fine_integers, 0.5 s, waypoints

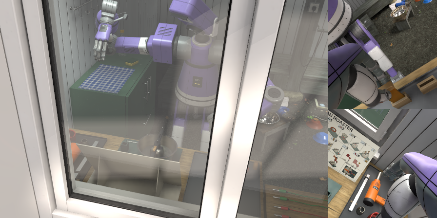R 284 -424 477, 0 0 -100, 100 0 0, 96, tips 15 -12 123, 21 106 124, 4 106 125, -13 107 122. L 338 152 103, 0 0 -100, 100 0 0, 7, tips 15 -36 124, 21 -58 126, 3 -58 126, -12 -52 121. Base. Camera 1697 146 1087, -84 -16 -51, -22 97 5
28436,-42375,47663,-22207,-22217,-65,9600,1495,-1204,12306,2111,10565,12424,395,10633,12532,-1254,10668,12163,33794,15247,10261,-22234,-22137,20,748,1522,-3568,12434,2120,-5823,12553,340,-5809,12587,-1212,-5211,12134,0,0,0

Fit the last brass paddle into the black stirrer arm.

28418,-42372,47689,-22208,-22218,-67,9600,1492,-1200,12307,2112,10562,12425,393,10631,12533,-1256,10666,12164,33815,15263,13904,-22214,-22132,20,0,1615,-4828,11993,2076,-5128,12332,376,-5309,12379,-1213,-5204,12135,-1,6,1
